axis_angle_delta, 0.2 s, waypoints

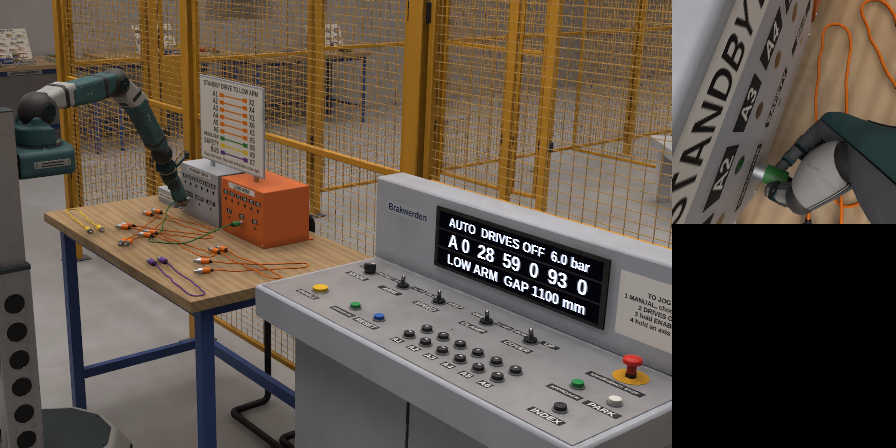R 683 277 916, 48 66 -57, -5 -63 -77, 4, tips 14 34 124, 15 61 125, 7 45 63. Base. Camera -906 -2777 1824, 58 76 -28, 80 -60 2

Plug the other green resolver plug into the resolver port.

position: 0.4 0.1 0.2; rotation: 0.85 -0.50 -0.18 0.9; gripper: 0.0; thumb: 0.5 3.5 -1.7; index: 0.7 -3.5 -1.9; middle: 0.0 0.0 0.0
base: 0.0 0.0 0.0
